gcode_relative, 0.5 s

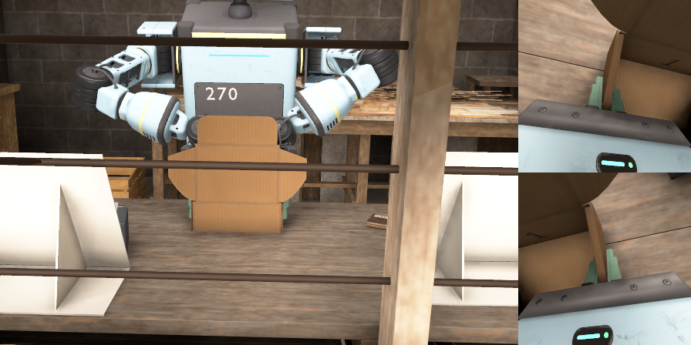R 530 -85 23, 52 -1 -85, -2 -100 0, 9. L 531 115 24, 54 -1 -84, -1 -100 0, 10. Base. Camera 1903 63 491, -97 0 -26, 0 100 1

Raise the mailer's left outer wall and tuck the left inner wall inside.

T1 G91 G1 X0.0 Y0.0 Z0.0 A0.0 B0.0 C0.0 S8.0
T2 G91 G1 X0.1 Y0.0 Z-0.5 A0.0 B0.0 C0.0 S7.8
